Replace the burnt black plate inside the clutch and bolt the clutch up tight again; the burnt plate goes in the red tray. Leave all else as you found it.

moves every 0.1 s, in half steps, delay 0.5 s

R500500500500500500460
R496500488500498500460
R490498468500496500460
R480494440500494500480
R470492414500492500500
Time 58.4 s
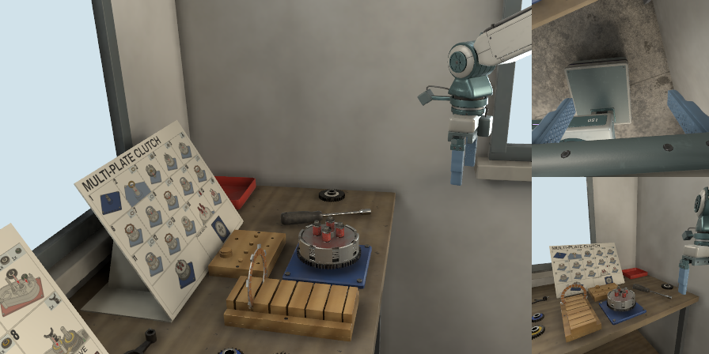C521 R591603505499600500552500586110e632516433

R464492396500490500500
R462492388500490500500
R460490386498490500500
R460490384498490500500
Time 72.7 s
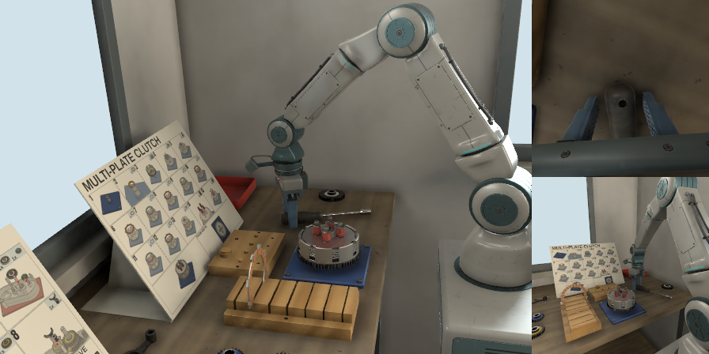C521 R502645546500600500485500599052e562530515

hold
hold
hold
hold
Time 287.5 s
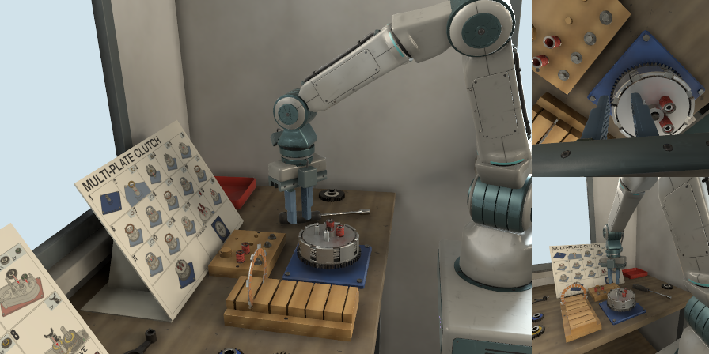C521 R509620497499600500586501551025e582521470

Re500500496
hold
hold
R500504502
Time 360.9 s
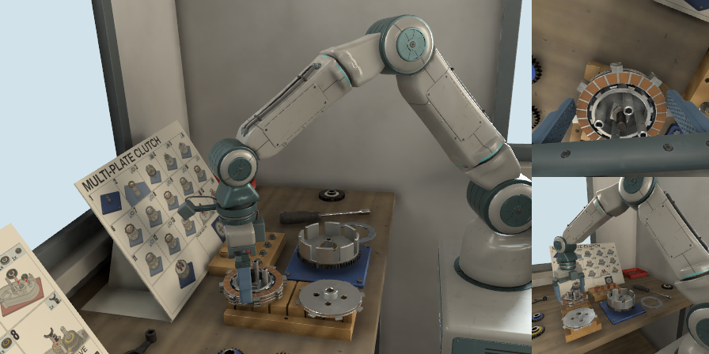C521 R478631457500600500488500599107e551533484

hold
hold
hold
hold
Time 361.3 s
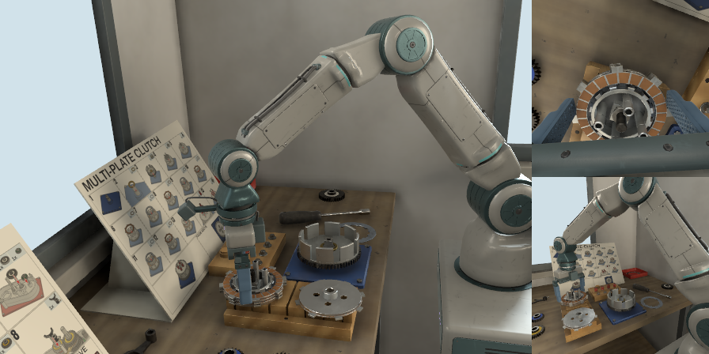C521 R478632457500600500488500599107e551533484

hold
R500502500500500500510
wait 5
R500500500500500500494
hold
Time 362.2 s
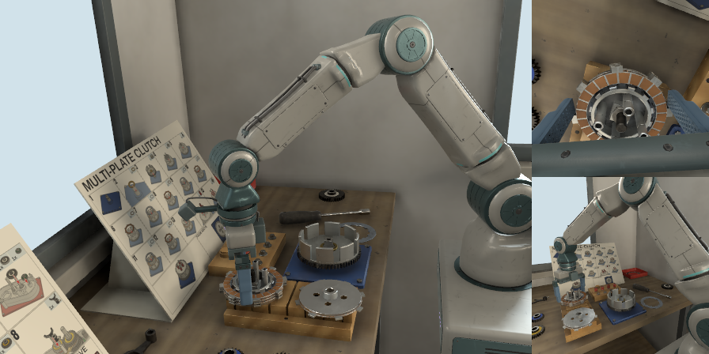C521 R478632456500600500488500599110e551534484

R500500500500500500494
hold
hold
hold
R500498502500498500500
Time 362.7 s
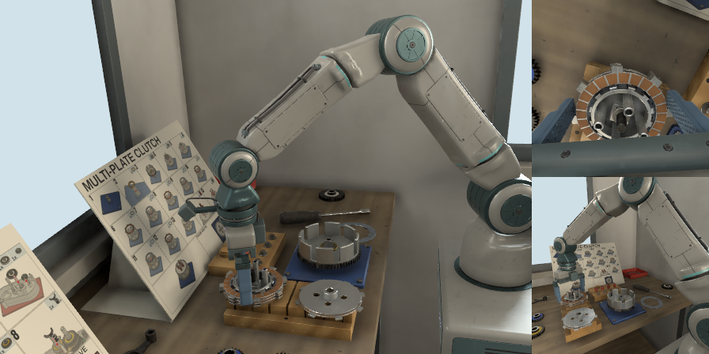C521 R478632456500600500488500599107e551534484

R498498500500496500500
R498498500500496500500
R500500500500496500500
hold
R500500500
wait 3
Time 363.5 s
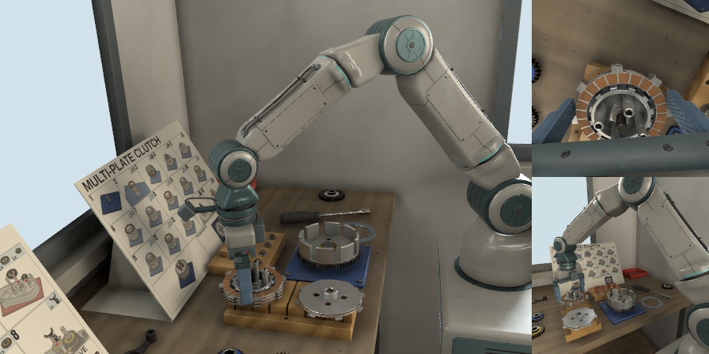C521 R478632456500600500486500599107e551534484

hold
hold
R502498498
hold
R502500500
R500502500
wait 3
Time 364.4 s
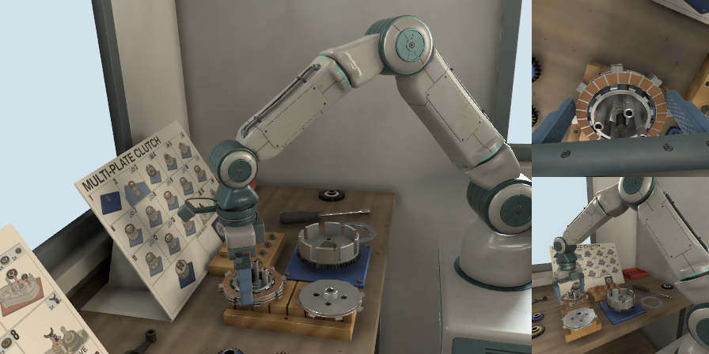C521 R478632456500600500485500599107e551534484

R500500500500500500510
hold
hold
hold
hold
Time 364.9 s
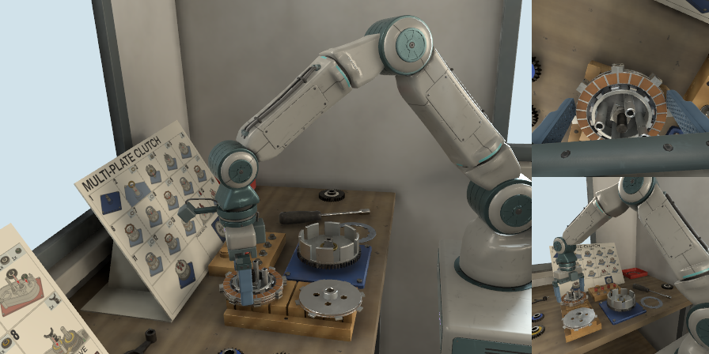C521 R478632456500600500485500599107e551534484

hold
R496498500
R494492500
R494472500
R500450502
R510440510
R522446526
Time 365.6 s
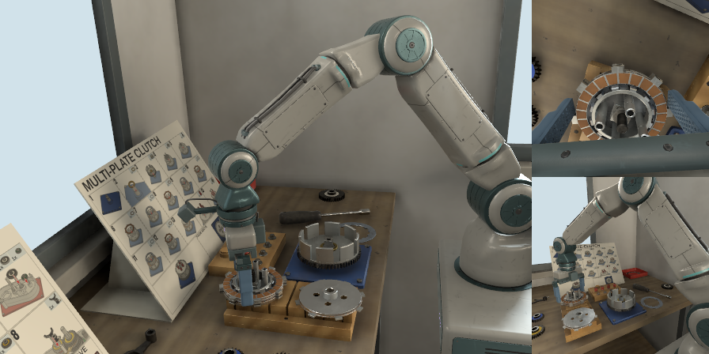C521 R478632456500600500485499599110e551534484

R544470554
R568494582
R584504600
R588506604
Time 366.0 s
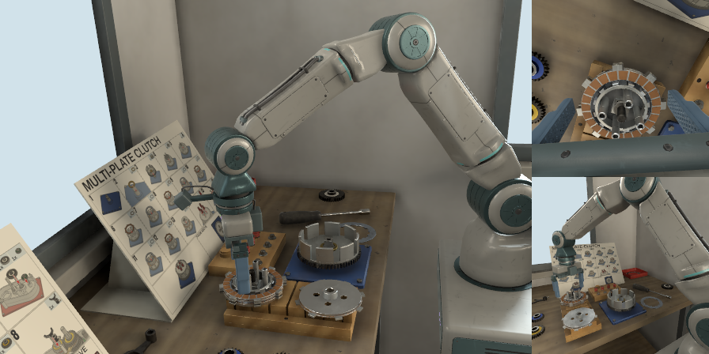C521 R477625456500600500485500599110e552533485

R590508604
R590510606
R590508606
R590508604
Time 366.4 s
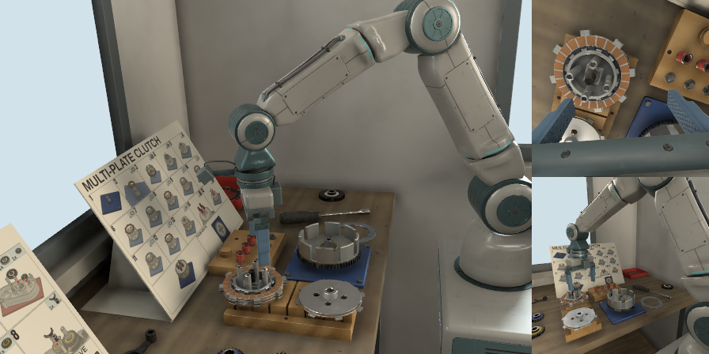C521 R488620470500600500485499599110e563526489

R590508606
R588508606
R586516602
R580528592
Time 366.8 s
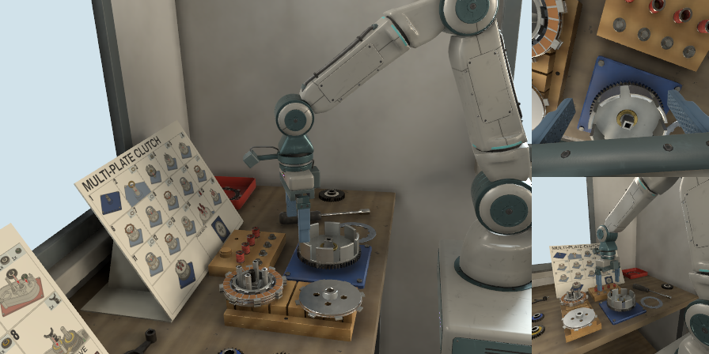C521 R507622493499600500485500599110e581519493

R558552568500500500500
R534572542
R514566520500500498500
R506546506
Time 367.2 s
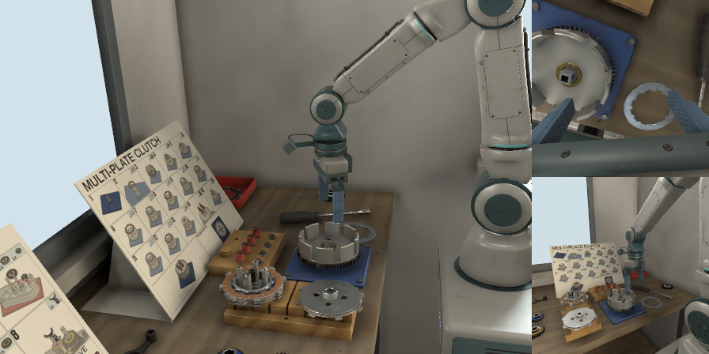C521 R526624516499600500485500599110e594516493

R502524500
hold
hold
hold
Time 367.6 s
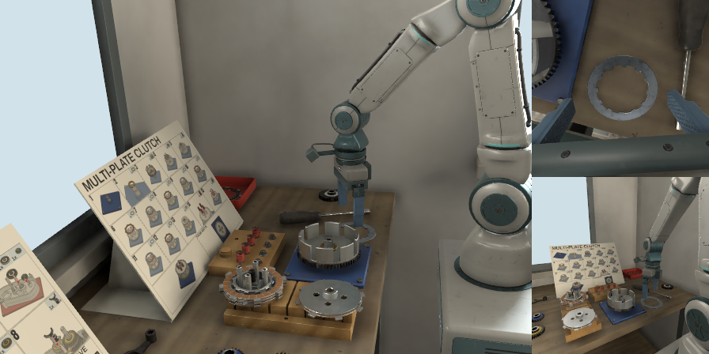C521 R537636530499600500485500599110e593517497

hold
R502508500
R506518500
R506522500
R504520500
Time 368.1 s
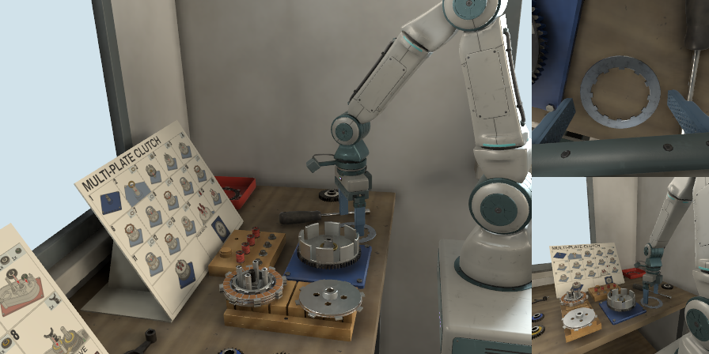C521 R537640530500600500485500599110e589518500

R500512500
hold
hold
hold
hold
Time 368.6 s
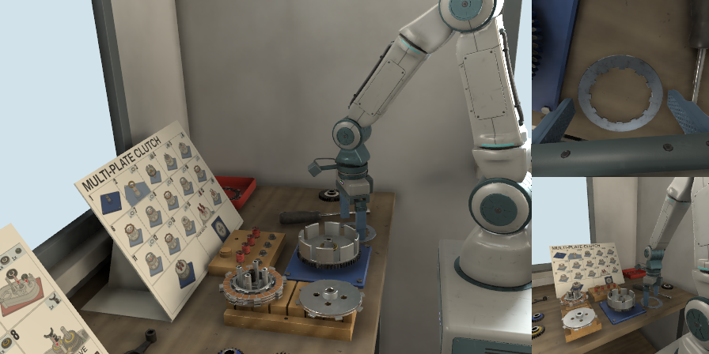C521 R538643530500600500485500599110e587518501

R500502500
R500504500
R500506500
R500506500
R500508500
hold
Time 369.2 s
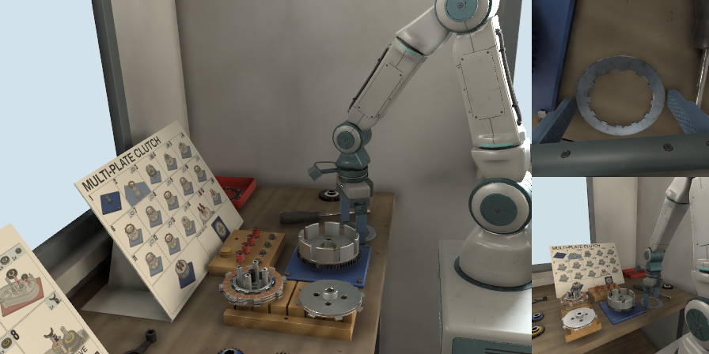C521 R538645530500600500485500599110e586519502

R500500500
hold
hold
hold
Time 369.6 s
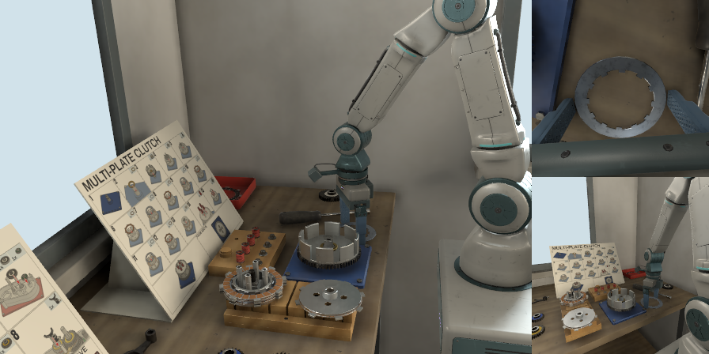C521 R538646530500600500485500599110e585519502

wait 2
R500500500500500500493
hold
R500502500
hold
R500502500500500500495
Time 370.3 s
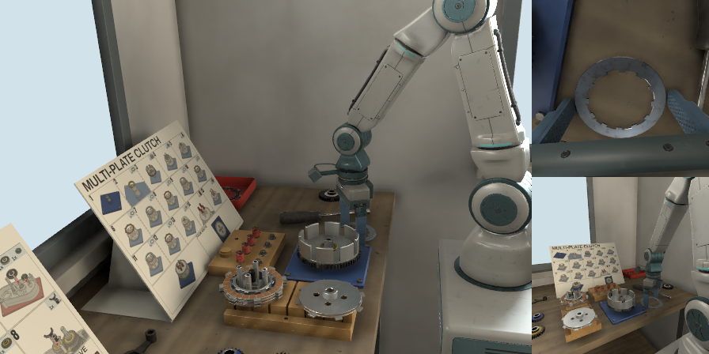C521 R538646530500600500485500599110e585519502

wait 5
R502482500
R500458500
R494424494
R484406482
R466418458
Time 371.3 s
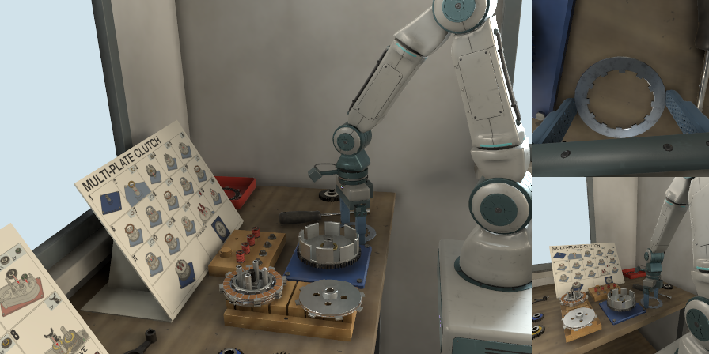C521 R538646530500600500485500599107e585519502

R446444434500502500500
R428470414
R422484402
R420490400
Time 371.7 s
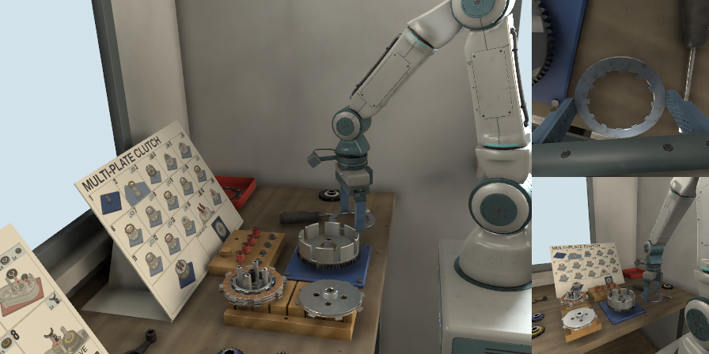C521 R537634529500600500485500599107e592517498

R420490400
R420490400
R418490398
R418490398
